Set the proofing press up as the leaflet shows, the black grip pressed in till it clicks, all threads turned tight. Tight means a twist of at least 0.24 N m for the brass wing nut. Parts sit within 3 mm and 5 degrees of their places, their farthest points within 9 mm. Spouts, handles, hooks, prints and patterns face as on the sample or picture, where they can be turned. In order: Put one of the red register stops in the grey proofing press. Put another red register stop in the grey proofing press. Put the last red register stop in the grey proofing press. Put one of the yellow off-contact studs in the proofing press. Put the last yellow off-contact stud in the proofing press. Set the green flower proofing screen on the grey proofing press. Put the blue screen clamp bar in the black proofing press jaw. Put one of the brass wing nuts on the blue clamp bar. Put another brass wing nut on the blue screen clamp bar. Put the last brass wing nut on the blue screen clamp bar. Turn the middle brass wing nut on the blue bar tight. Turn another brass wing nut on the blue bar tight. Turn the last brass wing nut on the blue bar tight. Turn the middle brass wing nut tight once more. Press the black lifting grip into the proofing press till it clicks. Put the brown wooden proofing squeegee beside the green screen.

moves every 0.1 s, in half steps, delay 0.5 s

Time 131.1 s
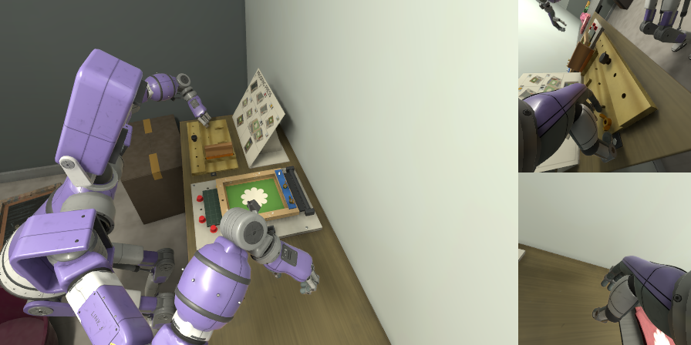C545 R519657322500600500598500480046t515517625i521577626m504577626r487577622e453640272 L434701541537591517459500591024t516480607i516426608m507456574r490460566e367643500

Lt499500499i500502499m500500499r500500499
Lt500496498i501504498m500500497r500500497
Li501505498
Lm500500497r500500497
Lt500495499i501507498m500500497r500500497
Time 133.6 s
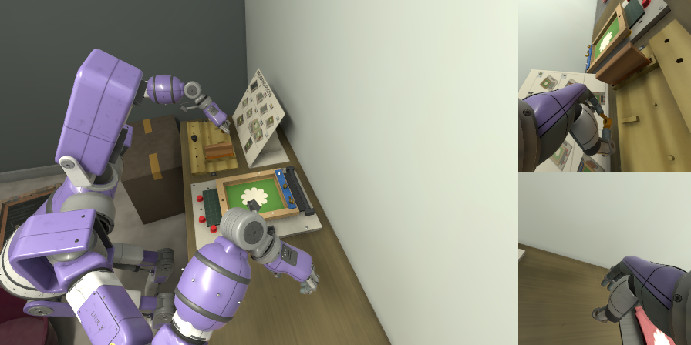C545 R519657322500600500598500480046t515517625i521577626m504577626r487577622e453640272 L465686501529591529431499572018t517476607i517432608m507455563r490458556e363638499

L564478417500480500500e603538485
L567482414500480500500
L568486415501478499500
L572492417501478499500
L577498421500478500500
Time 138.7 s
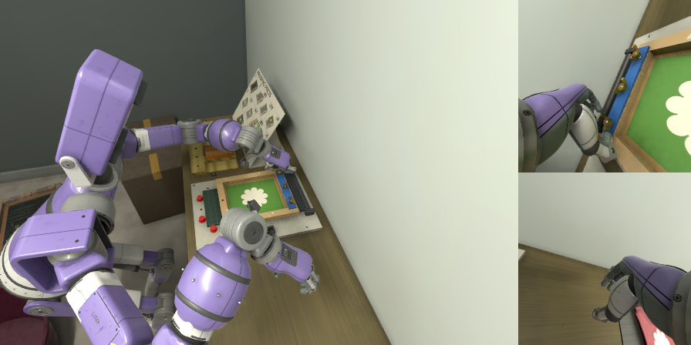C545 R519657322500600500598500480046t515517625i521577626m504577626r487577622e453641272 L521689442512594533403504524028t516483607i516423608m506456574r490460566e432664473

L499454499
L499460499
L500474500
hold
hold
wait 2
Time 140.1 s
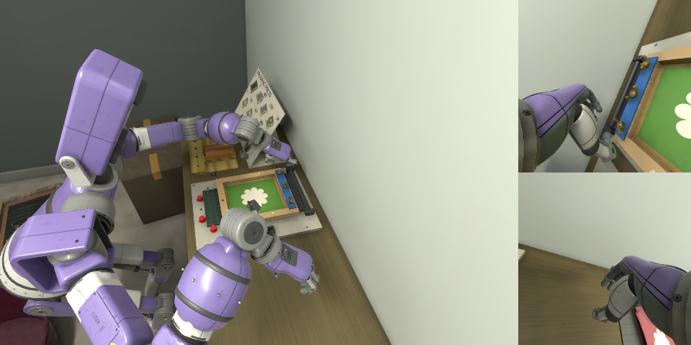C545 R519657322500600500598500480046t515517625i521577626m504577626r487577622e453641272 L521680442512594533403504524027t519482608i516422608m506456575r490460566e434659472

Lt486477485i505497497m501489492r499465482
Lt491496500i499509509m500504503r499488490
Lt494513511i492539526m499540519r500519512
Lt488528515i490571528m500585502r504571514
Lt477540509i495577516m502594468r507597481
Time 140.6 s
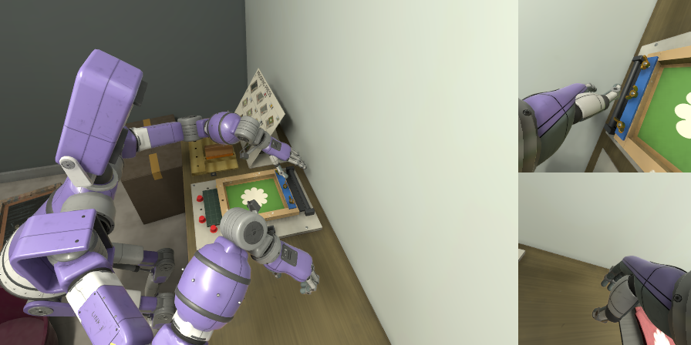C545 R519657322500600500598500480046t515517625i521577626m504577626r487577622e453641272 L521680442512594533403503524035t568405578i524359599m504351608r483369609e434659472

Lt468543496i500559501m502562450r507575454
Lt475532492i501529496m502521462r504532452
Lt485517494
Lt494504496r500500492
L501500499499500501500t498502499m500500499
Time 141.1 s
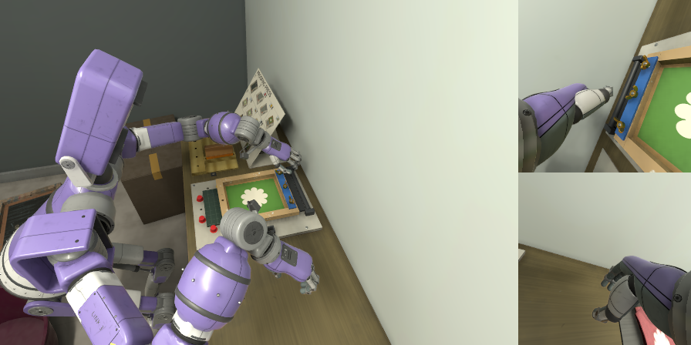C545 R519657322500600500598500480046t515517625i521577626m504577626r487577622e453641272 L521680442512594533403503524000t547423589i516423629m504436613r487429615e434659472

L506500486494500503500t498502499
L510500470487500504500r500500499
L517500452477500508500t499501500i500501500
L521500439470500510500
L523502435469500511500
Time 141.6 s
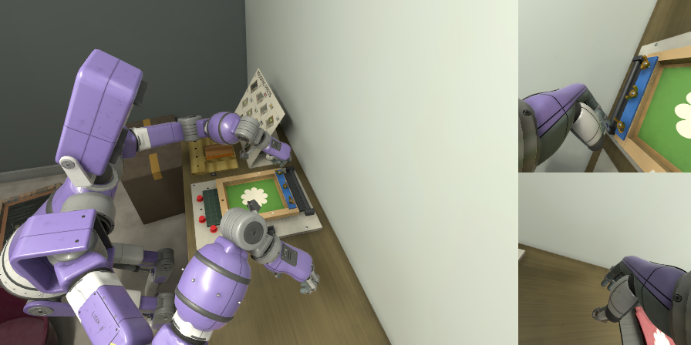C545 R519657322500600500598500480046t515517625i521577626m504577626r487577622e453641272 L521680441511594532403503524000t522455580i517451625m506456575r490460567e434659472

L520506438469500511500
L516510451476500507500
L513518465484500504500
L507526484493500501500e501506493
L500528494
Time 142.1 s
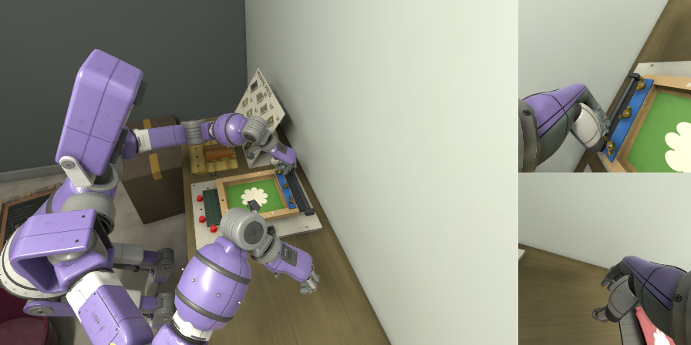C545 R519657322500600500598500480046t515517625i521577626m504577626r487577622e453641272 L525680428504599513403501523000t521456580i517452625m506456574r490460566e440660464

L486520494500494500500
L470510490500488500500
L465502498500486500500
L466500514500486500500
L476500527500484500500
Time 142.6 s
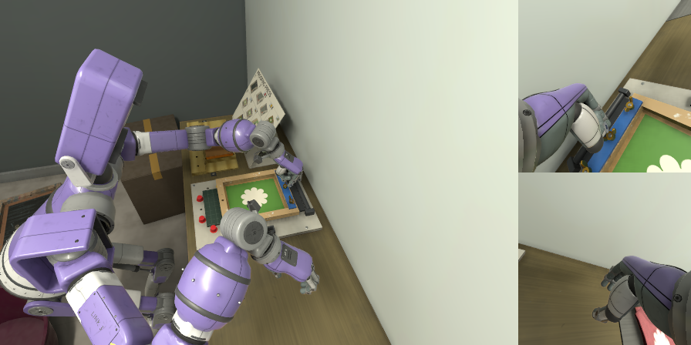C545 R519656322500600500598500480046t515517625i521577626m504577626r487577622e453640272 L528686420500600500403500523000t521456580i517452625m506456574r490460566e442661460

L490500535500484500500
L507500535500484500500i500503499
L520500531500484500500i500502499
L531500517500486500500
L535500502501486501500i500499500
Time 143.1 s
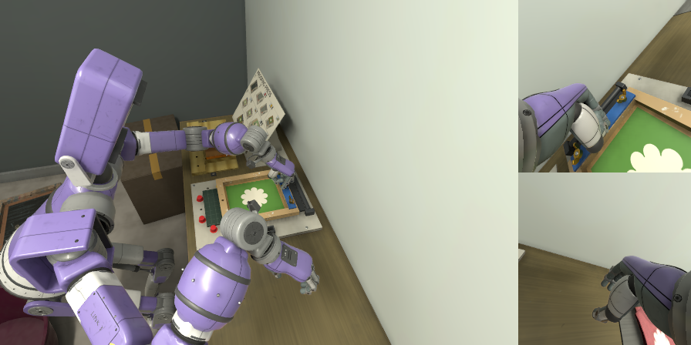C545 R519657322500600500598500480046t515517625i521577626m504577626r487577622e453640272 L521686421501600500401501511000t521456580i517451625m506456574r490460566e438665464

L533500485501484501500i499496502
L524502470500484500500
L507502465499486499500
L493500465500486500500
L477500472500484500500
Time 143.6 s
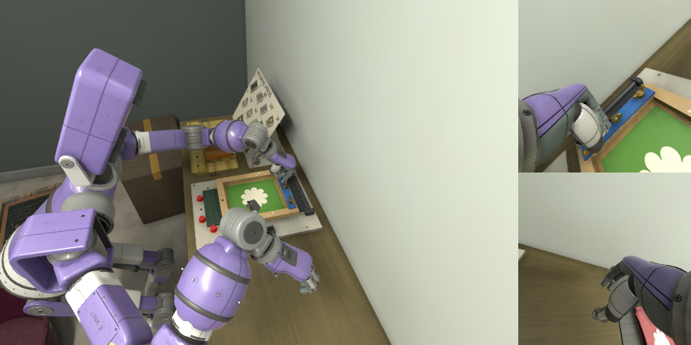C545 R519657322500600500598500480046t515517625i521577626m504577626r487577622e453640272 L525686427500600500400500498000t521456580i518456623m506456574r490460566e440664462

L469500480501484499500
L463502500500484500500
L466502514500486500500e487506521
L477500528500486500500e489500523
L491500537501484501500i500502499
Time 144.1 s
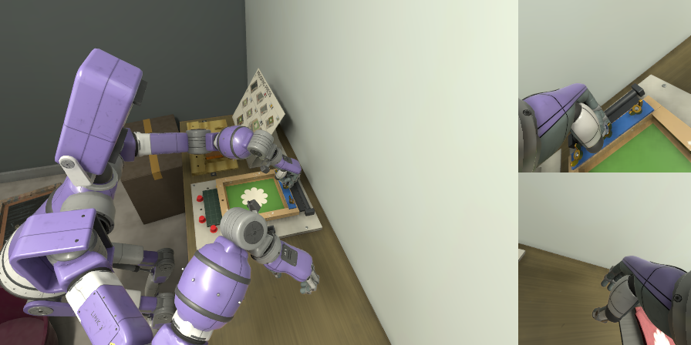C545 R519657322500600500598500480046t515517625i521577626m504577626r487577622e453640272 L526686419500600500402500482000t521456580i517450625m506456574r490460566e444664456

L508500537500484503500i500502499
L521500530500486500500
L532500516500486500500i500498501
L535502499500484500500
L533502482500484500500i500497501
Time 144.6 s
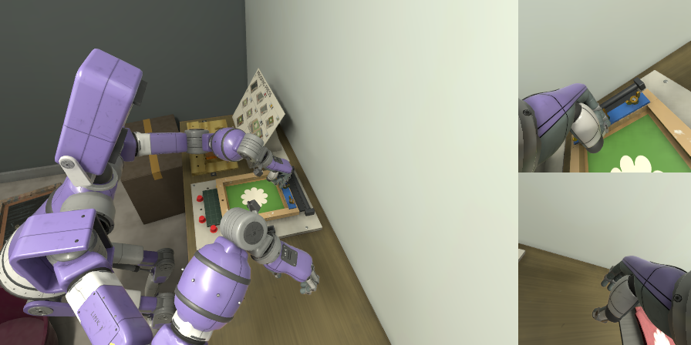C545 R519657322500600500598500480046t515517625i521577626m504577626r487577622e453640272 L520687423500600500405500470000t521456580i517453624m506456574r490460566e441665460

L523500472501486499500
L507500465501486499500i499498500
L492500463500484500500i499498500
L477500472500484500500i499498500
L468502484500486500500
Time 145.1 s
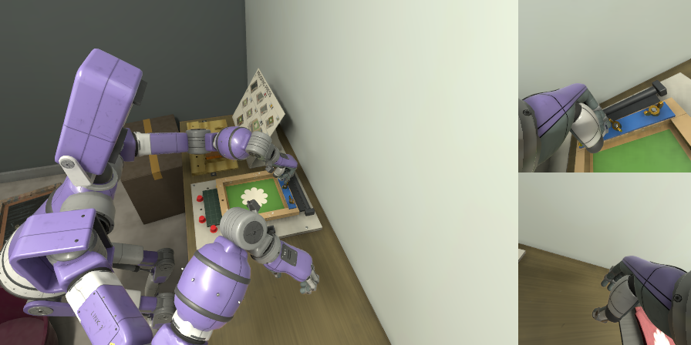C545 R519657322500600500598500480046t515517625i521577626m504577626r487577622e453640272 L527687426500600500410499457000t521456580i518454624m506456574r490460566e445663455

L463502500500486500500i501507498
L466502517500484500500i502510497
L479500530500484500500i501505499
L493500535501484501500i500504499e494496517
L508502534501484501500i500502499e501488507
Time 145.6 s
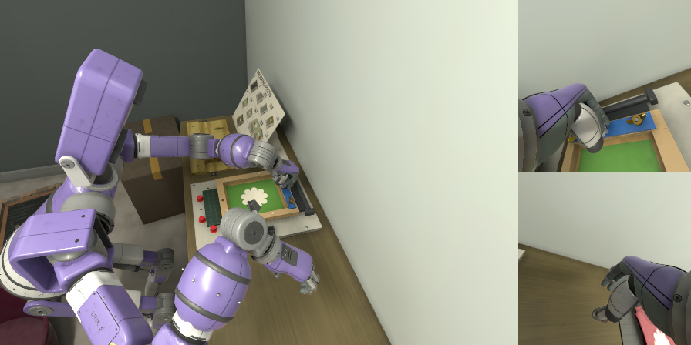C545 R519657322500600500598500480046t515517625i521577626m504577626r487577622e453640272 L524687418500600500417500445000t521456580i517448625m506456574r490460566e447664449

L518502527499486501500i500501500
L517500514i499497501
L508500506500496500500i499493502
Li499494502
Li499493502
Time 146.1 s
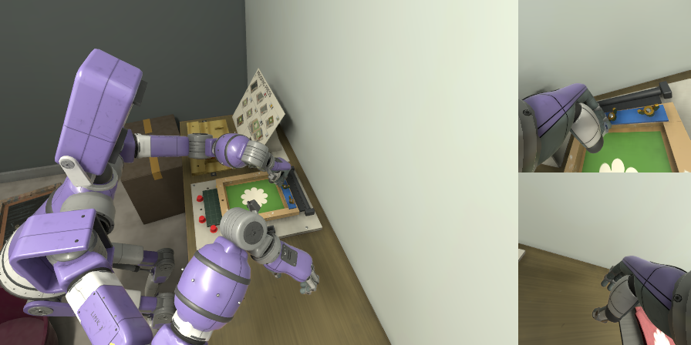C545 R519657322500600500598500480046t515517625i521577626m504577626r487577622e453640272 L520687425500600501425500434000t521456580i518459622m506456574r490460566e445664452

hold
L506502500i499495502
L513502501i499495502
L518500499i500501500
L520500494i499498501
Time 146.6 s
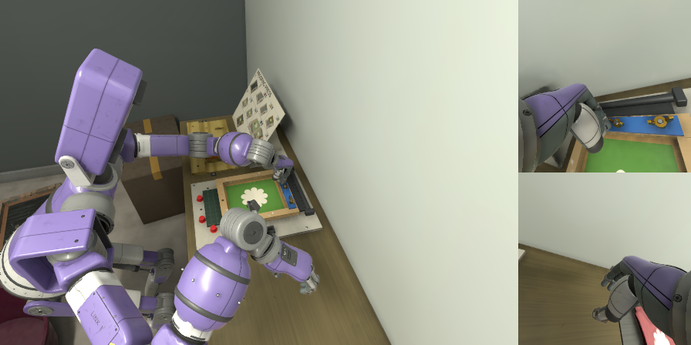C545 R519656322500600500598500480046t515517625i521577626m504577626r487577622e453640272 L522687427500600500427500431000t521456580i518457622m506456574r490460566e446663451

L516500493i501504499
Li500502499
Li501504498
Li501504498
Li500503499
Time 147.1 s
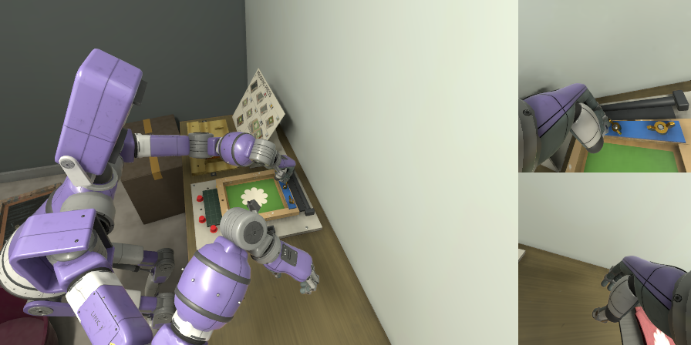C545 R519657322500600500598500480046t515517625i521577626m504577626r487577622e453640272 L525687427500600500428500431000t521456580i517453624m506456574r490460566e447662449

L503498494
L507498490i501504498
L510498487i501505497
L509498486i501506497
L507498484i501505498
hold
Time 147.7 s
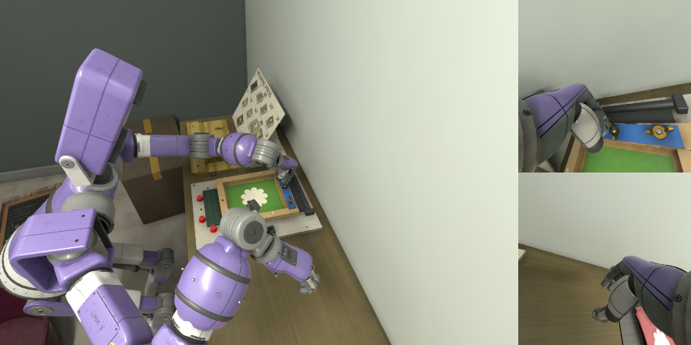C545 R519656322500600500598500480046t515517625i521577626m504577626r487577622e453640272 L526687427500600500428500431000t521456580i518456623m506456574r490460566e448662449

Li501506497
Li501508496
hold
L501498493
L496498499i502508496
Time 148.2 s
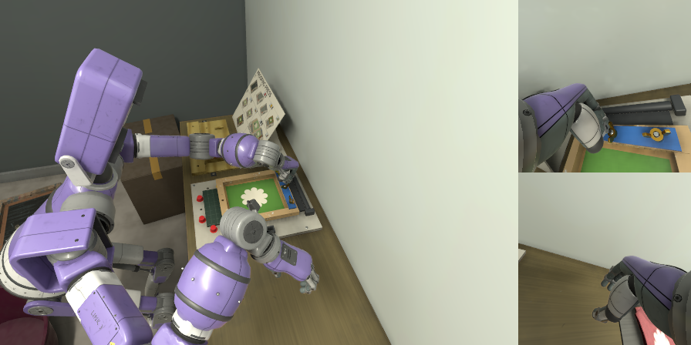C545 R519656322500600500598500481046t515517625i521577626m504577626r487577622e453640272 L527687426499600500428500431000t521456580i518456623m506456574r490460566e448661447

L493498501499484499500i502509496
L496498499500450500500
L499498496500426500500
L499500493500416500500e527462417
L500500489500432500500
L503498480501462499500e513464448
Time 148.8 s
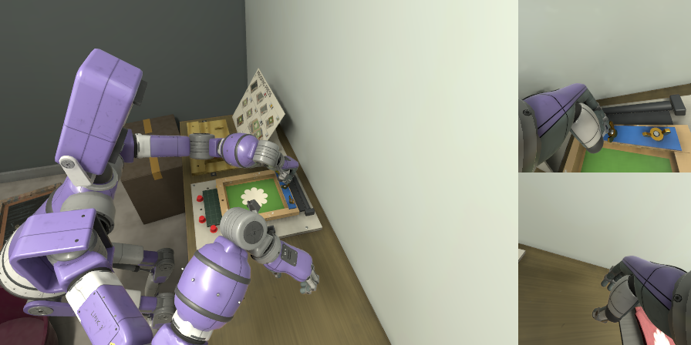C545 R519657322500600500598500480046t515517625i521577626m504577626r487577622e453640272 L527687426500600500430500428000t521456580i518458622m506456574r490460566e448662447

L506498475501484499500i501506497e507472465
L506500472500492500500e504478470
L506502472500494500500e504484470
L507502467499496499500i500513494e504484470
L506500466499496499500e503484469
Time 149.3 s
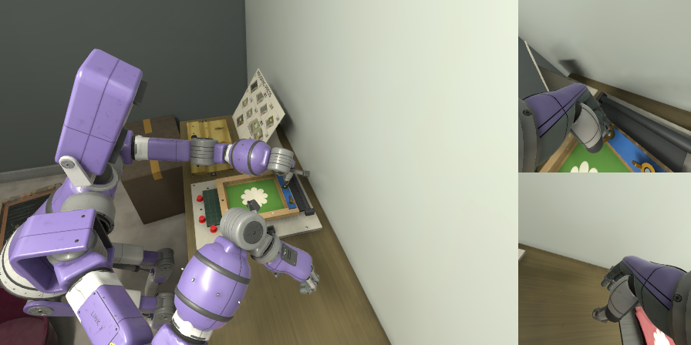C545 R519656322500600500598500481046t515517625i521577626m504577626r487577622e453640272 L526687426500600500481500402000t521456580i518457623m506456574r490460566e454654431

L503500463497496500500i499516493e502484467
L502502465497496500500i503520492e503486469
L499502465497496500500e502488470
L499504465497496500500e500488472
L497504463497496500500e500488472
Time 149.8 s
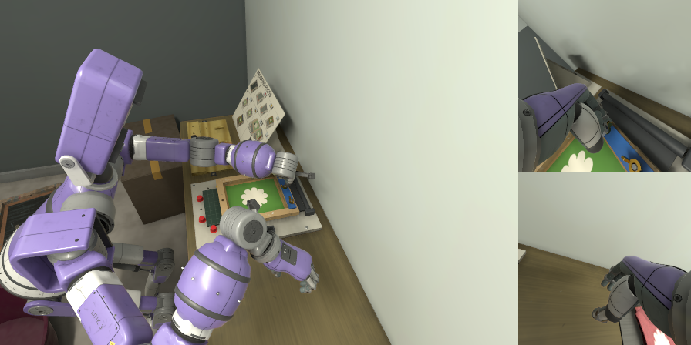C545 R519656322500600500598500481046t515517625i521577626m504577626r487577622e453640272 L527687422500600501489501401000t521456580i516444627m506456574r490460566e455649425

L497504466497496500500
L496506467496496501500
L496506467
hold
hold
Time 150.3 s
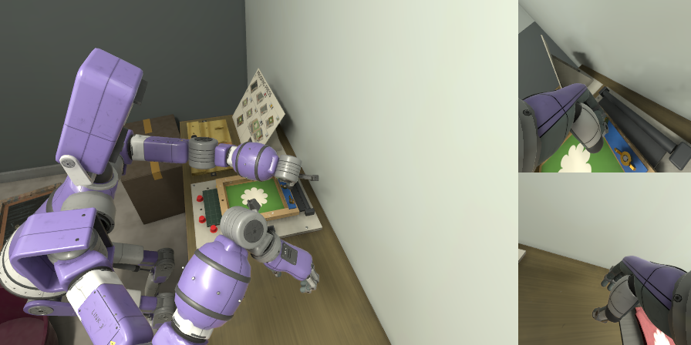C545 R519657322500600500598500481046t515517625i521577626m504577626r487577622e453640272 L527686419501600502495502400000t521456580i514434628m506456574r490460566e455645419

L493506470496502501500
hold
Le501494496
hold
hold
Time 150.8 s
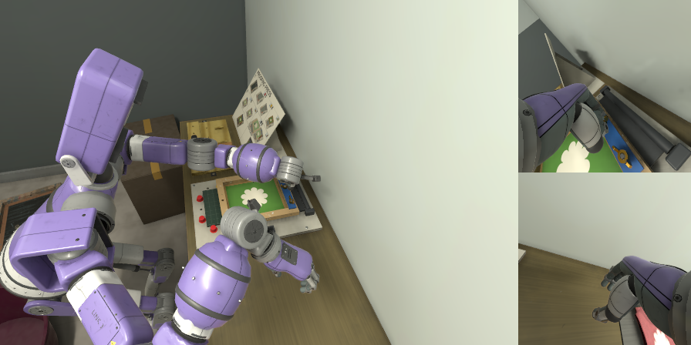C545 R519656322500600500598500481046t515517625i521577626m504577626r487577622e453640272 L527686418501600502498502400000t521456580i514431629m506456574r490460566e455644416

Li506535490
hold
hold
L500506472
L504506473
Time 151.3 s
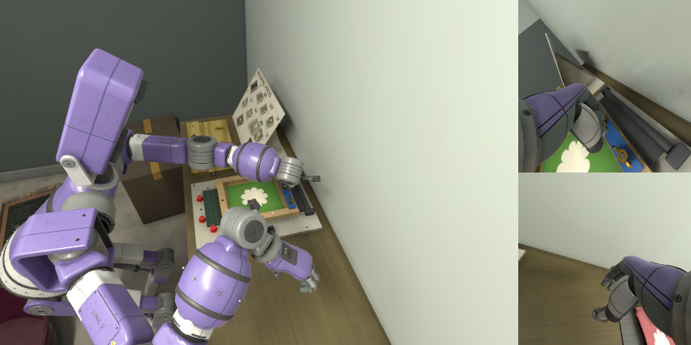C545 R519656322500600500598500480046t515517625i521577626m504577626r487577622e453640272 L527686418501600502498502400000t521456580i514431629m506456574r490460566e455643417

hold
Li506535489
hold
Li506536489
hold
hold
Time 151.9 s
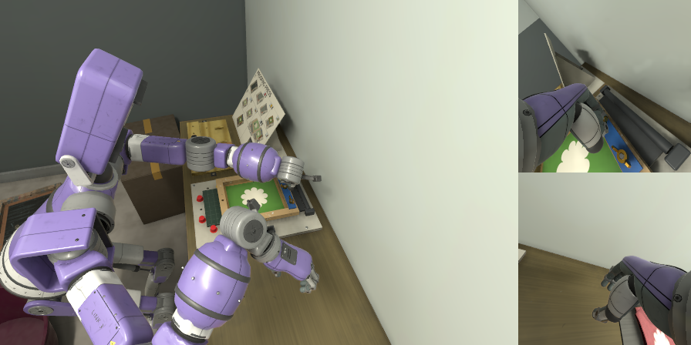C545 R519656322500600500598500480046t515517625i521577626m504577626r487577622e453640272 L528686418500600502499502400000t521456580i514431629m506456574r490460566e455642414

L500504469i506536489
L499504467
L499506467
hold
hold
L500500497500500500500i507537489
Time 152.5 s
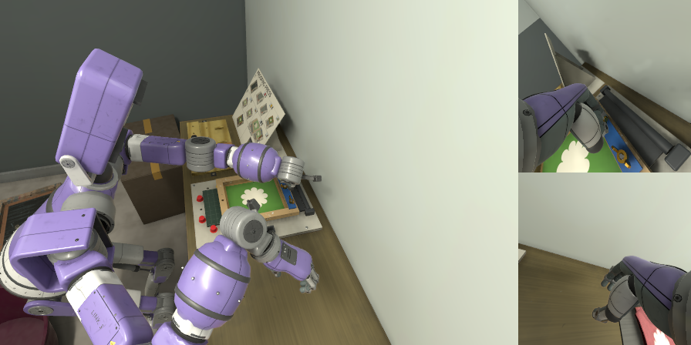C545 R519656322500600500598500481046t515517625i521577626m504577626r487577622e453640272 L528686418500600502499502400000t521456580i514432629m506456574r490460566e455642413

hold
Li506533489
L500498477
hold
L500498483i506529489
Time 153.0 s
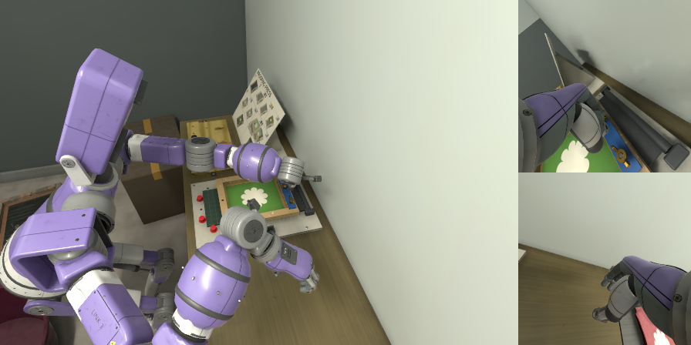C545 R519656322500600500598500480046t515517625i521577626m504577626r487577622e453640272 L528686419500600502499502400000t521456580i515436628m506456574r490460566e455642414

L501498493
L501498501i506529489
L501496504i506527489
L501484501497506500500i505525489e500488525
L500468492494510500500i505521490e501476530
L501464482494518500500e498474533
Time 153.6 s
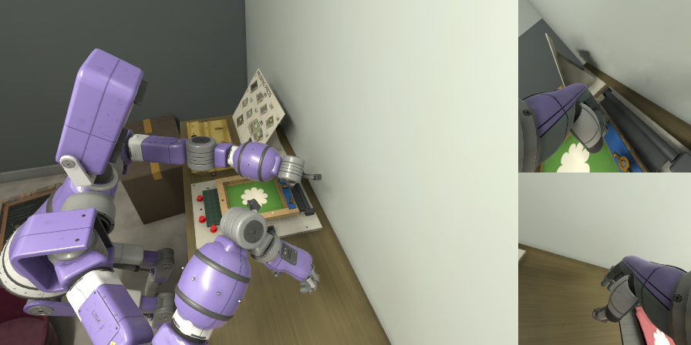C545 R519656322500600500598500480046t515517625i521577626m504577626r487577622e453640272 L527686421500600503500503400000t521456580i515442627m506456574r490460566e455643416

L501480476497526500500i501505498e498488533
L504494476499534501500i499494503e497492534
L504500473499536501500i499493504e497490531
L504502467500536500500e497490525
L506502466499538499500i500498501
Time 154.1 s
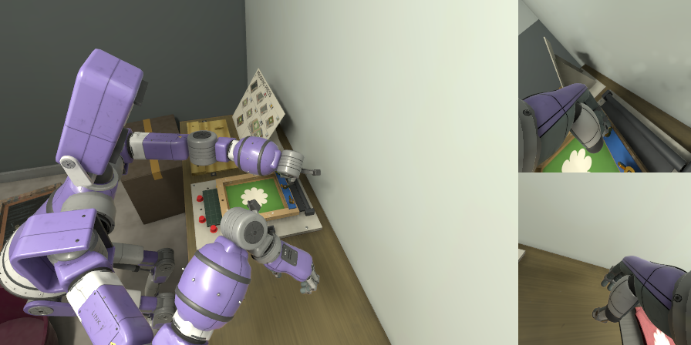C545 R519657322500600500598500480046t515517625i521577626m504577626r487577622e453641272 L528682422500600500495500400000t521457580i519464619m506456574r490460566e456639423

L506502466499538499500
L504502467500536500500i499498501
L506502466500536500500i499498501
L506502466500538500500i499498501
L507502467500538500500i500498501
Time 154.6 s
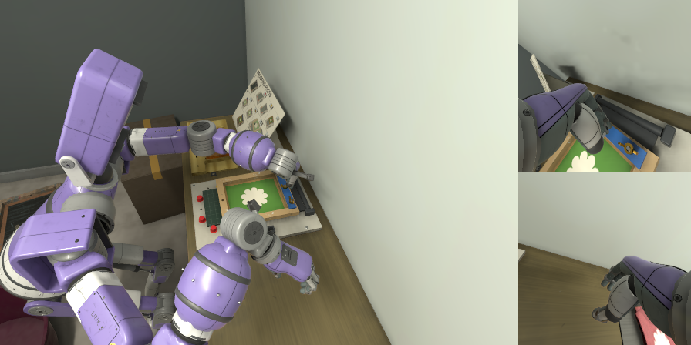C545 R519657322500600500598500480046t515517625i521577626m504577626r487577622e453641272 L529681414500600500464500407000t521457581i518457623m506456574r490460566e455638431

L506502469500536500500i500498501
L504500473497530500500
L503500480497522500500
L501500490500512500500e499494504
hold
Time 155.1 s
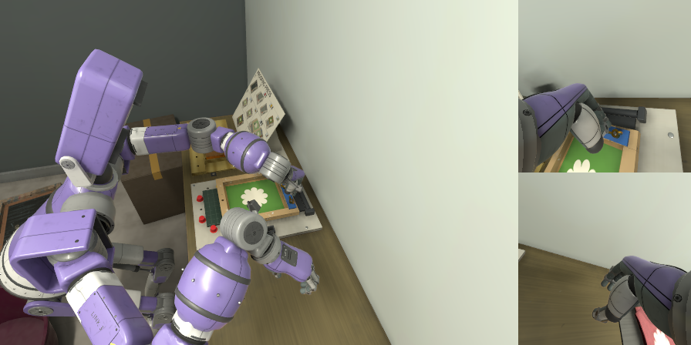C545 R519657322500600500598500480046t515517625i521577626m504577626r487577622e453640272 L531682405500600500432500426000t521456580i517454624m506456574r490460566e455638434

hold
hold
hold
hold
L484498510
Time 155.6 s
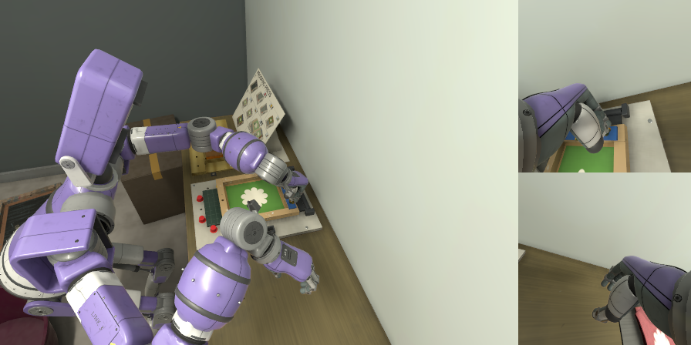C545 R519656322500600500598500480046t515517625i521577626m504577626r487577622e453640272 L531682401500600500421500439000t521456580i518453624m506456574r490460566e454638435

L469498523
L462502530
L467510524
L480522514
L496528507500502500500
L510522513500510500500
